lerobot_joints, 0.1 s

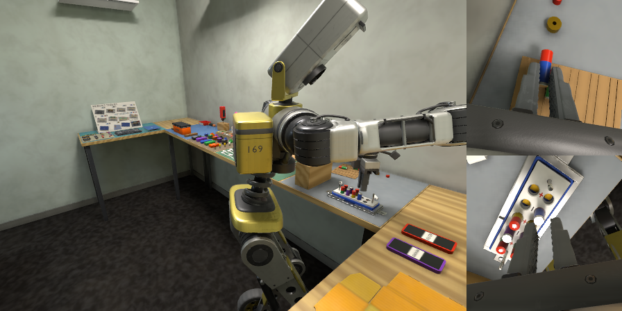R joints 97 9 -107 104 -87 74 -75, 353 27 86, 1 0 -100, -21 -98 0, 16. L joints 77 66 -97 73 -50 44 -63, 547 366 54, 43 -50 -75, -75 -66 2, 12. Torso joints 393. Base. Camera -161 -718 498, 4 94 -33, 100 -6 -4
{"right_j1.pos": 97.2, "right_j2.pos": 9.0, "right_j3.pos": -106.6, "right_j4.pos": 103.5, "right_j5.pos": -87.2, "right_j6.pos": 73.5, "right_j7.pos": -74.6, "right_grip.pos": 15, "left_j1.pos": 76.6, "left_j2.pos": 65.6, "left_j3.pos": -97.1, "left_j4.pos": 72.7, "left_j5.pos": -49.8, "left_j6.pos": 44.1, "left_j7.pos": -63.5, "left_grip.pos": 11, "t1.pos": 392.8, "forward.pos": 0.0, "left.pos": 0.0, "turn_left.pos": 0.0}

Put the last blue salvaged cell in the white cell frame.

{"right_j1.pos": 100.7, "right_j2.pos": 12.7, "right_j3.pos": -104.4, "right_j4.pos": 109.5, "right_j5.pos": -84.5, "right_j6.pos": 75.5, "right_j7.pos": -73.0, "right_grip.pos": 15, "left_j1.pos": 84.8, "left_j2.pos": 65.1, "left_j3.pos": -103.8, "left_j4.pos": 81.1, "left_j5.pos": -62.8, "left_j6.pos": 45.5, "left_j7.pos": -42.4, "left_grip.pos": 0, "t1.pos": 394.5, "forward.pos": -0.2, "left.pos": 0.0, "turn_left.pos": 0.0}
